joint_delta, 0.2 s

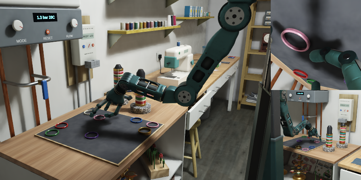R joints 8 20 84 -32 -63 -104, 616 -106 39, 45 7 -89, -32 94 -9, 94, tips 0 -81 152, -2 -1 144, -73 42 153. Torso joints 683. Base. Camera 224 960 523, 21 -93 -30, -98 -22 0

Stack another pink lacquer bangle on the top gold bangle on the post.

R496512479496506501501t500500500i500501500m500500500 B500500500
